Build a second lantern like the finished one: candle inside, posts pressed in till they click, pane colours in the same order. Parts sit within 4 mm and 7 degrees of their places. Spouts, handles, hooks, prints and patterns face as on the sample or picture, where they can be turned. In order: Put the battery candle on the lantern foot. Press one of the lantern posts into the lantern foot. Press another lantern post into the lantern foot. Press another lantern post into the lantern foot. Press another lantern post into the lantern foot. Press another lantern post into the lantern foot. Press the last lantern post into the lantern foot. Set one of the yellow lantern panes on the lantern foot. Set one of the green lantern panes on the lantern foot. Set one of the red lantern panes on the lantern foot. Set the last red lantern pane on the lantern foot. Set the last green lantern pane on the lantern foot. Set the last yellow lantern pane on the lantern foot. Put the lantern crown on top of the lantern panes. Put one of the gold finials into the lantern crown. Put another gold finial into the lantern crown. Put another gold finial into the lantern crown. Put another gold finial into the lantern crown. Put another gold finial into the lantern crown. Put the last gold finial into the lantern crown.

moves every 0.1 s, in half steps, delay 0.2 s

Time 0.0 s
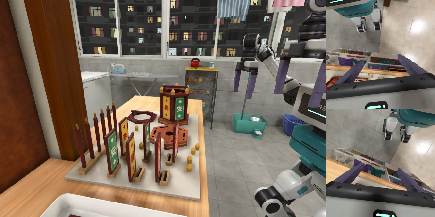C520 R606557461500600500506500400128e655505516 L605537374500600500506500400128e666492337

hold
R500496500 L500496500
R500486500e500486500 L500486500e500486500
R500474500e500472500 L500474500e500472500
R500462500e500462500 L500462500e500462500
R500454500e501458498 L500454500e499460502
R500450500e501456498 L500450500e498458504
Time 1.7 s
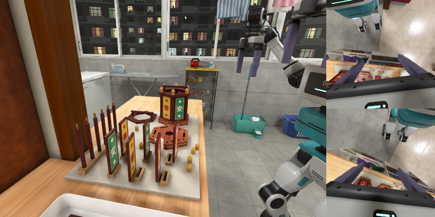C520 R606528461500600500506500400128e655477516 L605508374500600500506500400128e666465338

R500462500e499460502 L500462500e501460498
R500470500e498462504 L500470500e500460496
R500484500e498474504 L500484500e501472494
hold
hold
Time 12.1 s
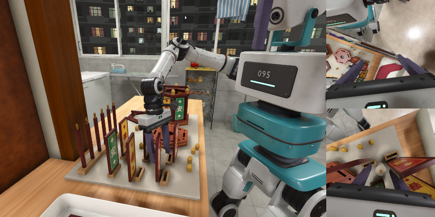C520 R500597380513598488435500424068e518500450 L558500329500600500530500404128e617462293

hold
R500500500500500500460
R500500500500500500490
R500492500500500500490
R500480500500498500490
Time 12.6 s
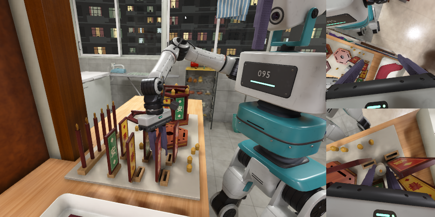C520 R500597380513599489435500424036e518500450 L558500329500600500530500404128e617462293

R503464515500492500500
R508450538501486498500
R513450563501480498500
R516462584500476500500
R518474597501476498500
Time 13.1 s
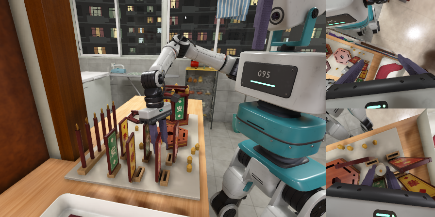C520 R501589385514599490441500419036e520495458 L558500329500600500530500404128e617462293

R521482600501476498500e522488585
R521490600501474498500e524502589
R521492600501474498500e525520591
R519494599503476499500
R517498594503476499500
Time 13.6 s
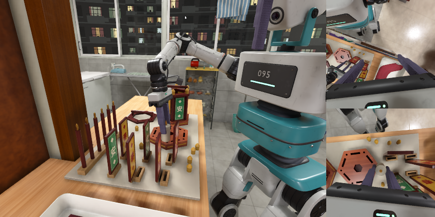C520 R505583408515599492459499409036e525493479 L558500329500600500530500404128e617462293

R517508581503478499500e526532567
R512520560501482498500e520536553
R507526539501490498500
R503522517502496501500
R501516503502498501500
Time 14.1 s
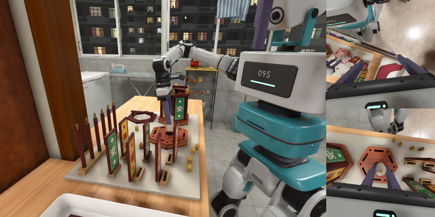C520 R510585432517598496480500402036e533502500 L558500329499600500530500404128e617462293

hold
R498504499
hold
hold
hold
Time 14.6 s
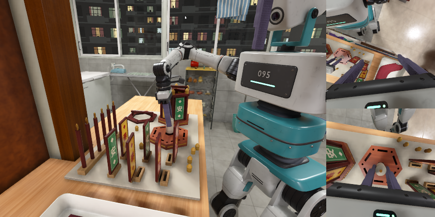C520 R510588434517598497481501402036e532503500 L558500329500600500530500404128e617462293

R500510500
R498520499
R498522499
R500520500
R500516500
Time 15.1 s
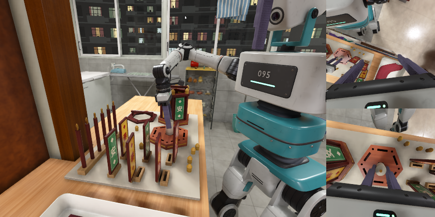C520 R510592433517598497481501402036e531504499 L558500329500600500530500404128e617462293

R500512500
hold
hold
R500502500500500500518
hold
hold
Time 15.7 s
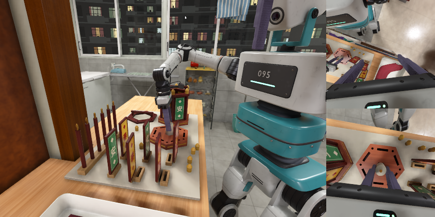C520 R510594433517598497481500402036e531505499 L558500329500600500530500404128e617462293

hold
hold
hold
R500496500
R498484499
R494466499
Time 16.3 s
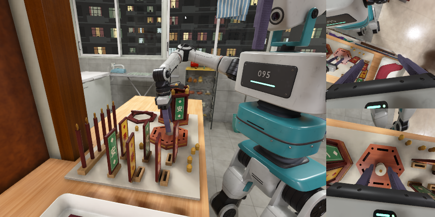C520 R510594433517598497481501402054e531505499 L558500329500600500530500404128e617462293

R475448501501504507500
R451436504504508513486
R426436505507508517500e498466481
R409442503508508520500e492466471
R400446503507510522500e489472468
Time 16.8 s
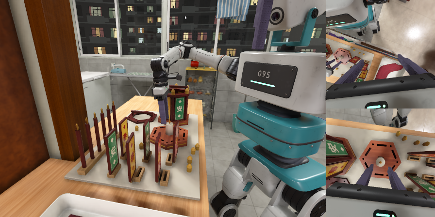C520 R500580434509600499477501403054e532500498 L558500329500600500530500404128e617462293

R397448504507512522500e489476465
R397450504507510522500e488478462
R399450505507510522500e487480460
R399448505507510522500e487482455
R397448504506510523500
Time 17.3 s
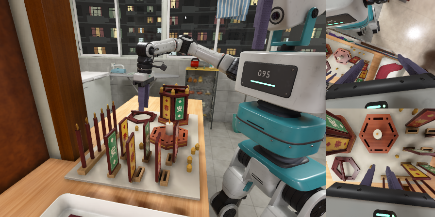C520 R472566435490599506467502406040e528493487 L558500329499600500530500404128e617462293

R399452505506510523500
R403458505507510522500
R417474505505508516500
R433490504504506513500
R457506505504504511500
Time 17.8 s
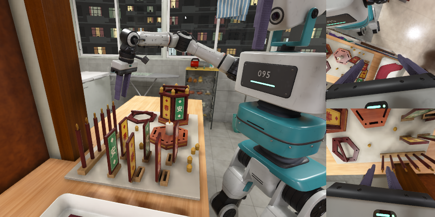C520 R449555436475596512459501409040e525491476 L558500329499600500530500404128e617462293

R480514503
R495512502
hold
R500500500
hold
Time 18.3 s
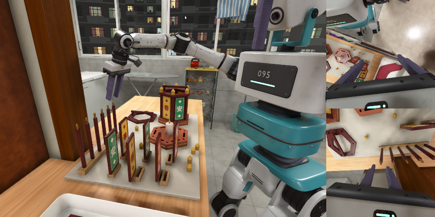C520 R441556437470594515457500410040e522494470 L558500329500600500530500404128e617462293

R500500500
R499510502499500502500
R499520502
R496528503
R494532504
R496526503
R499516502
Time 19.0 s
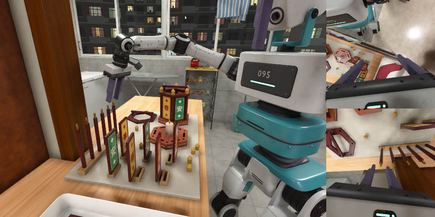C520 R440561437469594515457500410040e522496472 L558500329500600500530500404128e617462293

hold
R500502500
hold
R500500500500500500460
hold
R500500500
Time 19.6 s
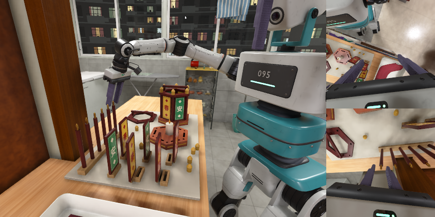C520 R440564438469594515457500410040e521497472 L558500329500600500530500404128e617462293

hold
hold
hold
R500492500
R500478500
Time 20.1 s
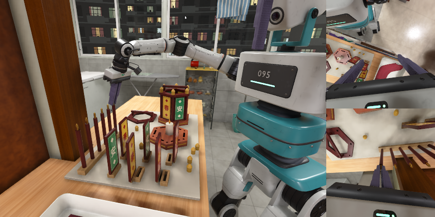C520 R440564438469594515457500410006e521497472 L558500329500600500530500404128e617462293

R509464500500502500500
R527456505500506500500e515468510
R555460510500512500500
R582472515500516500500
R600486519501516498500
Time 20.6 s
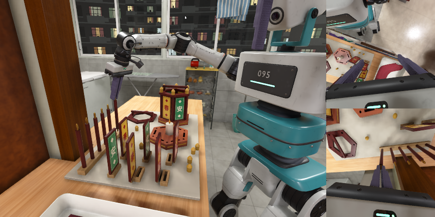C520 R446555439469594516453499412006e525490475 L558500329500600500530500404128e617462293

R605492522501516498500
R606496520501518498500
R606496520499518497500e531500554
R606496520499518497500e528506550
R607494519501518498500
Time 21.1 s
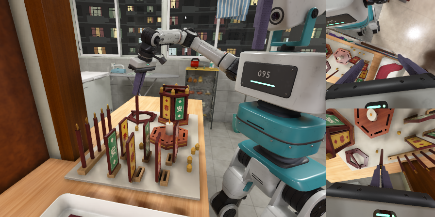C520 R471552443471594520441499419006e533486489 L558500329500600500530500404128e617462293

R608494517502518496500
R607494514502518496500
R607496510499518497500e528492523
R608496503499518497500
R606496494501518498500
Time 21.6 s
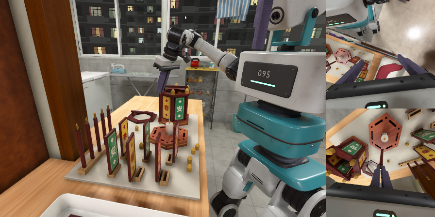C520 R502551448475594525428499431006e543486502 L558500329500600500530500404128e617462293

R599498481501518498500
R584506476499516497500e504470475
R564520476499512497500e497474474
R538528483499508497500e493486478
R516526490
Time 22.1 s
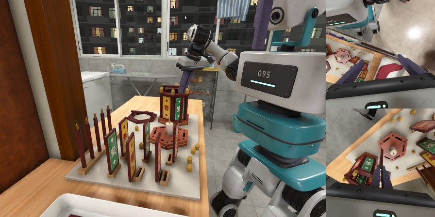C520 R525551444479594528419499441006e546481500 L558500329500600500530500404128e617462293

R504518497
R500510500
R500504500
hold
hold
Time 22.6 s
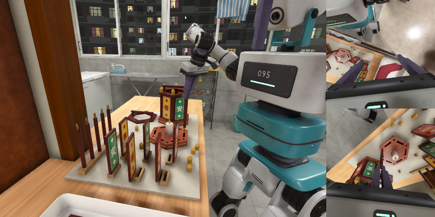C520 R529556442481594528418500443006e544480497 L558500329500600500530500404128e617462293

R500510500
R502520501
R502526501
R500526500
R497528501
R499530502
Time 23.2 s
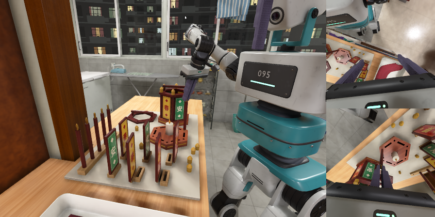C520 R529560443481594528418500443006e543481497 L558500329500600500530500404128e617462293

R498530504
R498526504
hold
hold
R499514502
R500506500
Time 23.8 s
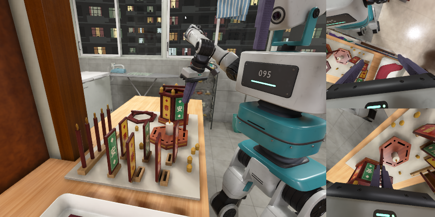C520 R529562443480594529418500443006e541482496 L559500329499600500530500404128e617462293

R500500500
R501498498
R501496498
hold
hold
R500498500
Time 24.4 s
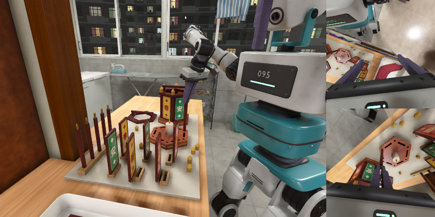C520 R529562442480594529418500443006e542482496 L558500329500600500530500404128e617462293

R500500500500502500525
hold
hold
hold
hold
hold
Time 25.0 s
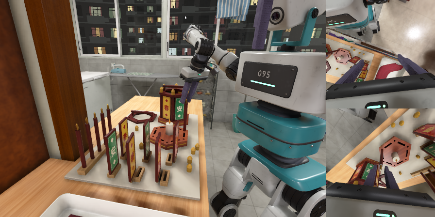C520 R529562442481594529417500444031e541482496 L558500329499600500530500404128e617462293

R501498498
R504486497
R500470496e512486499
R487454491500496500500e515480497
R469446486502494501509
R438454482503494504500
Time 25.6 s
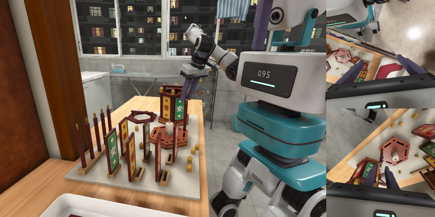C520 R528557442480594529417500444031e543480496 L558500329500600500530500404128e617462293

R411470477504492505500
R397486477505492503500e474498462
R395496478504492505500e473500460
R392500479504490506500e471506460
R392504479504490506500e470508458
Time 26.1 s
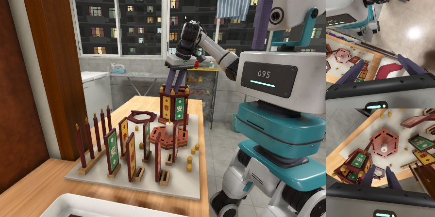C520 R505548436476592530422500438040e539478488 L558500329499600500530500404128e617462293

R392506479504492506500
R392504479505492507500
R392504479506490505500
R392506479504490506500
R392506479504490506500
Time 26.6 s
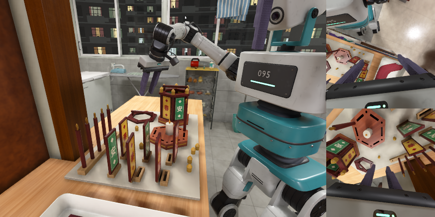C520 R479549431471590532426500433040e532480478 L558500329499600500530500404128e617462293

R392506479504490506500
R395508478504490506500e476524432
R402512481504492506500
R420518486504492506500
R439524492
